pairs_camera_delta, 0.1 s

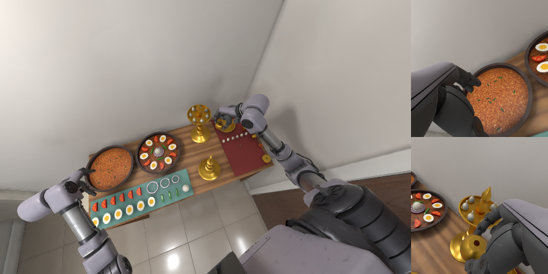R 76 -66 697, -22 59 78, -63 -69 35, 22, tips 15 20 124, 23 71 126, 5 45 63, -12 43 56, -28 41 50. L -538 215 651, 6 46 89, 47 77 -43, 96, tips 15 12 123, 26 -105 124, 5 -106 125, -16 -106 122, -40 -102 103. Base. Camera 1744, 0 -43 -90

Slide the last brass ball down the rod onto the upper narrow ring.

R: position x=-10 y=+4 z=-19 rotation rx=-0.5 ry=-3.6 rz=-6.6 grip=-15 thumb thumb_x=+6 thumb_y=+31 thumb_z=-10 index index_x=-3 index_y=-31 index_z=-12 middle middle_x=+0 middle_y=+0 middle_z=+0 ring ring_x=+0 ring_y=+0 ring_z=+0 little little_x=+0 little_y=+0 little_z=+0 | L: position x=+0 y=+0 z=+0 thumb thumb_x=+0 thumb_y=+0 thumb_z=+0 | base forward=+0 left=+0 turn_left=+0.0
